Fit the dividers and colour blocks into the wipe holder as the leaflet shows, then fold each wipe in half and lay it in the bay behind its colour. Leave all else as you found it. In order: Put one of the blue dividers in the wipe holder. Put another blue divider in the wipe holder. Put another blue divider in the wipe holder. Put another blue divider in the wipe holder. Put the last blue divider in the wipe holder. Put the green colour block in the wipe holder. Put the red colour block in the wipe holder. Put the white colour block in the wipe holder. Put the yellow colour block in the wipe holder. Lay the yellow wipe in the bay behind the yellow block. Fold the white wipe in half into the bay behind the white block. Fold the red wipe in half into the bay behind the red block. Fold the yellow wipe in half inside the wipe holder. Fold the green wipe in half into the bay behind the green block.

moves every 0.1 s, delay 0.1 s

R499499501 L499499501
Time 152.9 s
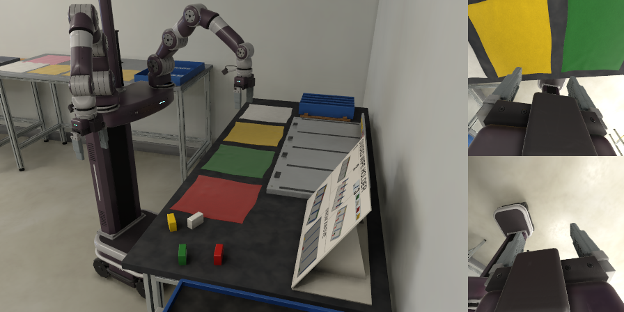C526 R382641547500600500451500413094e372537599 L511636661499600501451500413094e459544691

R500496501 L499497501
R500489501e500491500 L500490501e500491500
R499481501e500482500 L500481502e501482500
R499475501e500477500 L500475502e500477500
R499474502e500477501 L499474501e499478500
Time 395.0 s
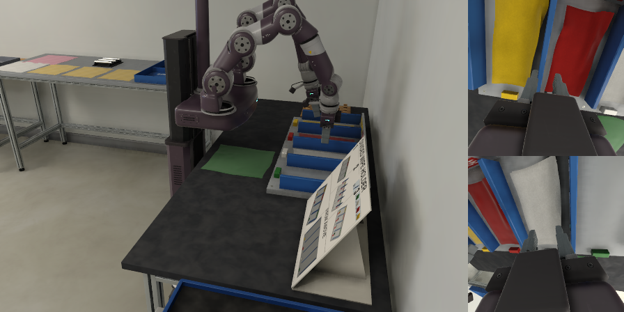C526 R589647598506597521476522406039e544536587 L597650674527596496476502403033e553531678

R478501498496500502500 L522498515501500503500
R480501499496500501500 L519499513500500502500
R481501499497500501500 L518500512500500502500
R477502500496501502500 L524499515501500503500
R473502500495501502503 L531500520501500504500
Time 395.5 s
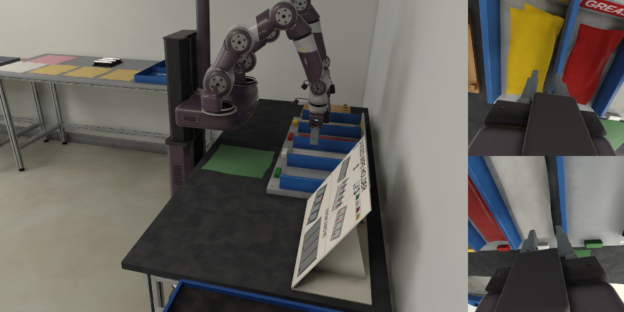C526 R579649596504599514475515404039e540532589 L609650682521598495476500403033e566531684

R470503502495501502500 L535504521501500505500
R469503505496501502500 L537508519501500506500
R469503506496501501500 L537513515502500506500
R470503506496501501500 L536517511502501506500
R471503505496501502500 L532518507502501506500
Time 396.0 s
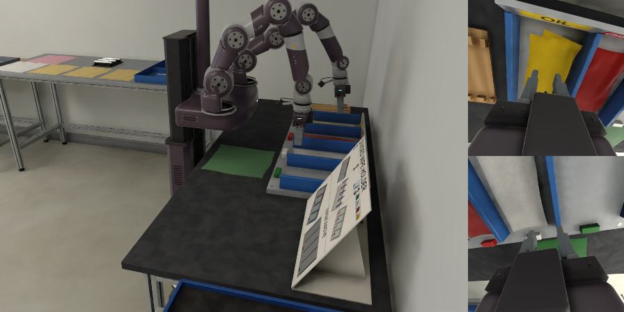C526 R564650598502600506473506404042e535529593 L628654693510599497476499403033e577544689

R474503505497501502500 L529517505502500505500
R479502504498501501500 L523514503502500504500
R484501502498501501500 L517511502501500502500
R491500501 L509506500501500501500
R496500500
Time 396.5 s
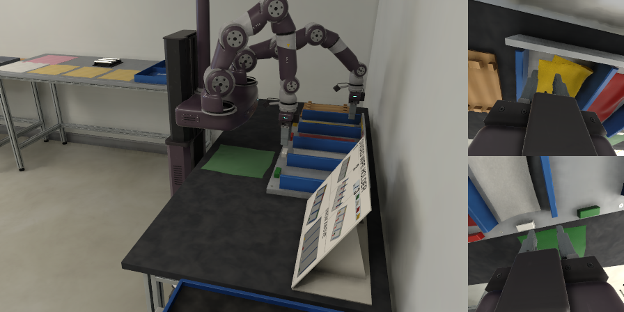C526 R552652600500600500471500404042e532528597 L642662697500600499476499403033e586564690

L500499498
hold
hold
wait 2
R499500499 L499499498
hold
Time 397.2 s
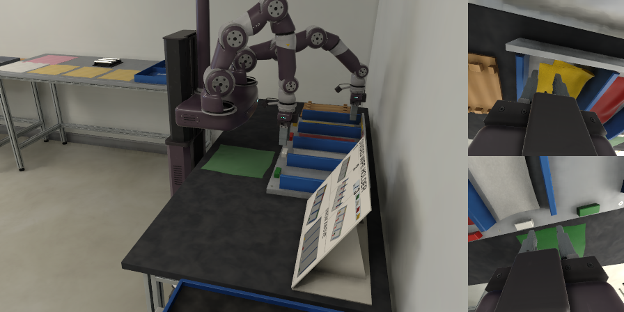C526 R551652600500600500471500404042e532528597 L643663697499600500476500403033e587566690

hold
hold
L499499499499500498500
L500499499499499495500
L500499499499498493500
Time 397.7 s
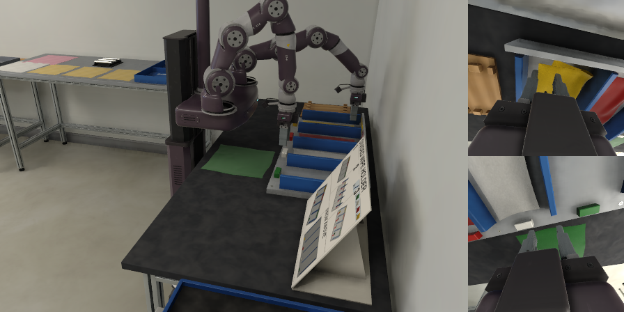C526 R551652600500600500471500404042e533528597 L643663696501600499476499403033e587565690

L500500499499497491500
L501500498498497490500
L501500498498497490503
L501500499498497490500
L501500499498497490500
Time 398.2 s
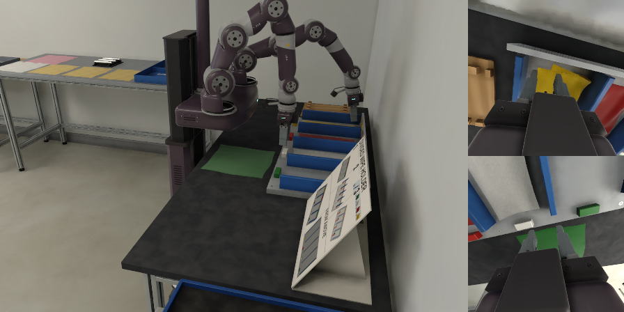C526 R551652600500600500471500404042e533528597 L644664695518598497481501402036e584559691

L501499498498497490500
L500500498498497491500
L501500498498497490500
L502499498498497490500
L502499499498498491500
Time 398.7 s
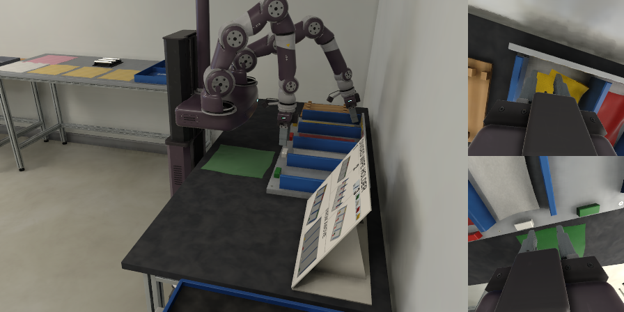C526 R551652600500600500471500404042e533528597 L645665695536593496487500401036e583556691

L501501499498498492500
L502502499499497491500
L502503499499497491500
L500505498499497491503
L501507498499496491500
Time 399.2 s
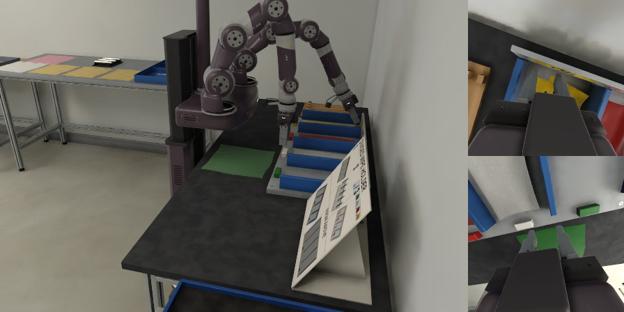C526 R551652600500600500471500404042e533528597 L647666695550586496492500400036e578559691

L501508497500496491500
L500507497500497491500
L499505498499497493500
L499504499499498495500
L499502499500499496500
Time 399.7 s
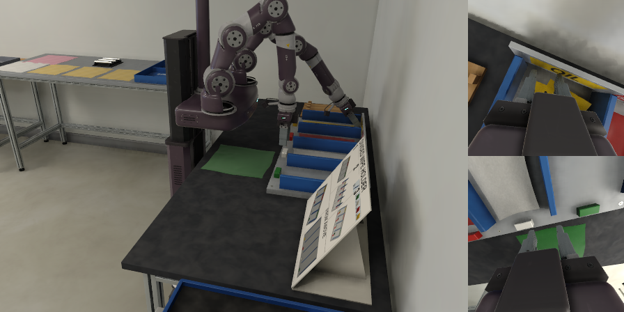C526 R551652600500600500471500404042e533528597 L648670694563578499498500400039e565574689

hold
hold
hold
L501501500
L502503500
L501504500
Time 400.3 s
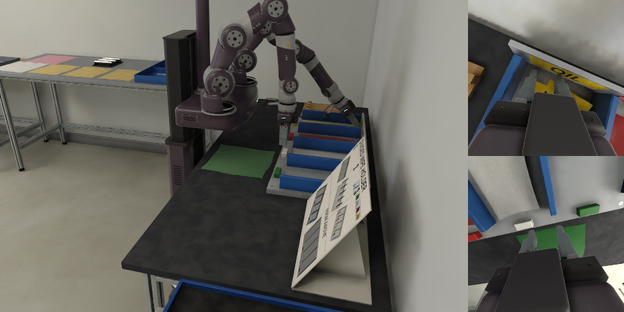C526 R551652600500600500471500404042e533528597 L649671694565576499499500400039e562578688

L500504500
L500503500
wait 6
L500500499
hold
hold
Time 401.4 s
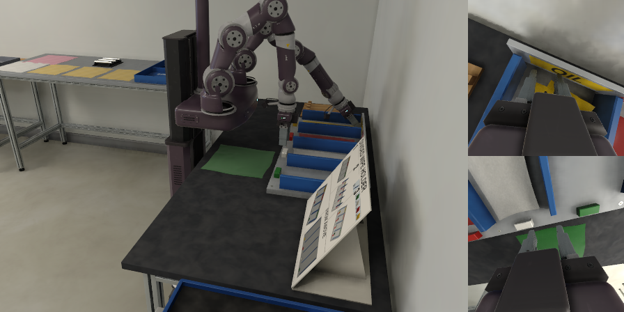C526 R551652600500600500471500404042e533528597 L649672694565576499499500400038e563579688

hold
L500499500
L500497500
L501497499
L503497499
L503498499
L503499499
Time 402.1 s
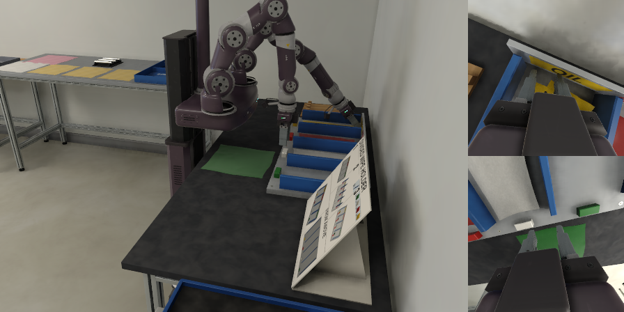C526 R551652600500600500471500404042e533528597 L649672694564577499499500400039e564578688

hold
hold
L503500499
hold
hold
hold
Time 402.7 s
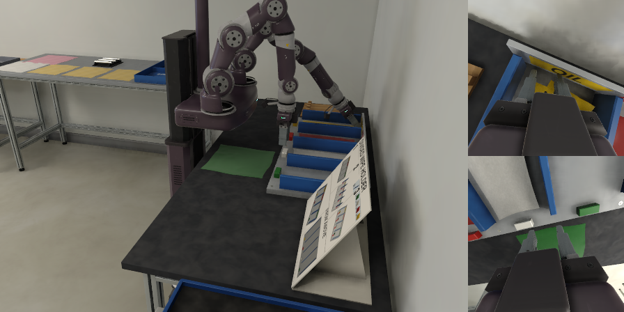C526 R551652600500600500471500404042e533528597 L649672694564576499498500400038e564579688

hold
L503500499500499500500
L503500500500499500497
L503501501
L503501503500499500495
L503500504
L502500504500499500496
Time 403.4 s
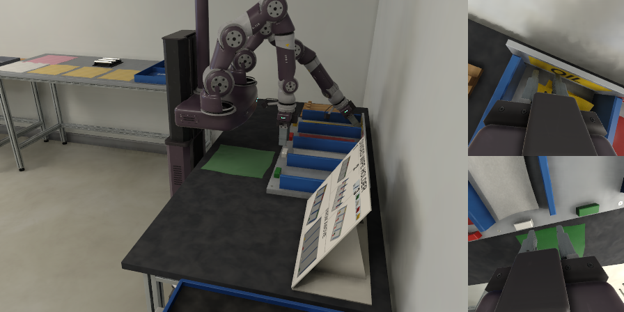C526 R551652600500600500471500404042e533528597 L649672694564577499498500400031e564578689

L502501504
hold
hold
L501500500
hold
hold
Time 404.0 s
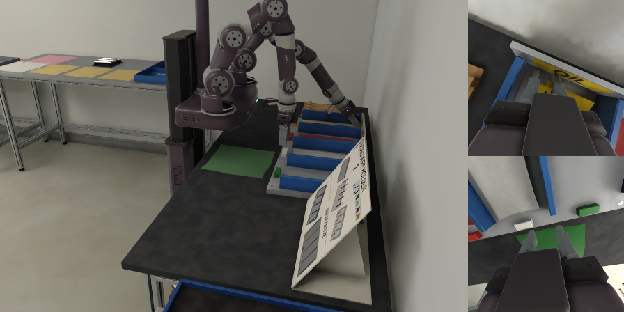C526 R551652600500600500471500404042e533528597 L650672695564577499498499400027e565578689

hold
L500500501
L499500501501499500495
L499500502
L498500502500500500495
L498501503
L497501503500500500496
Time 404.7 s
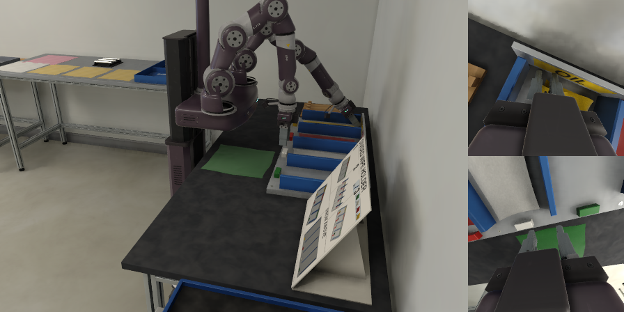C526 R551652600500600500471500404042e533528597 L650672696564577499499500400019e564578689

L497500503
L497501502
hold
hold
hold
L497495500500500500503
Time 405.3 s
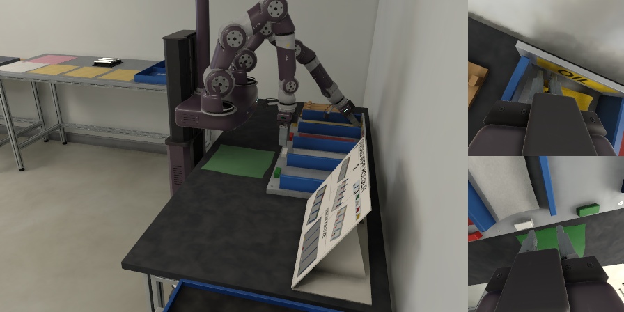C526 R551652600500600500471500404042e533528597 L649672697565576499499500400015e564578690

L495490500501500501504
L495488499501501504500
L494489498501503508500
L494491497501503509500
L493494497501503509504
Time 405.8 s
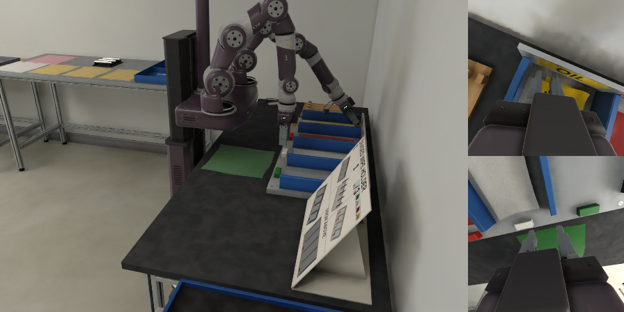C526 R551652600500600500471500404042e533528597 L648668697560580499497501400019e567570690

L493494497501503510500
L493494498501503510500
L493495498501503508500
L494495497501502507500
L495495497501502506503
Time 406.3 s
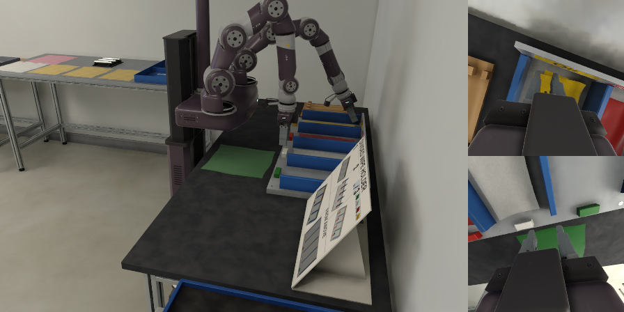C526 R551652600500600500471500404042e533528597 L645665696546589497491501400023e579556692

L494495497501503506500
L495494497501503506500
L494494498501502507500
L493494499501502508500
L493493499502502509504
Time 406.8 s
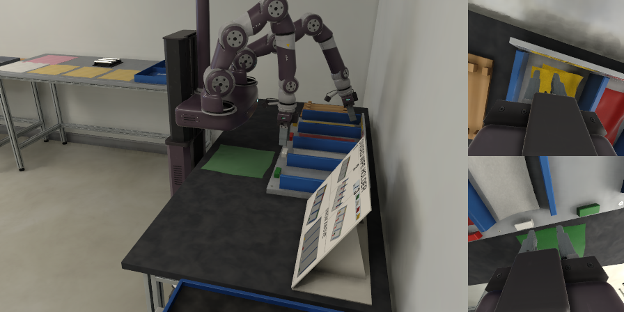C526 R551652600500600500471500404042e533528597 L643663694535594496487501401026e581552691

L494493499502503508500
L495494499501502507500
L496495499501501505500
L497497499501501504500
L498497499500501502500
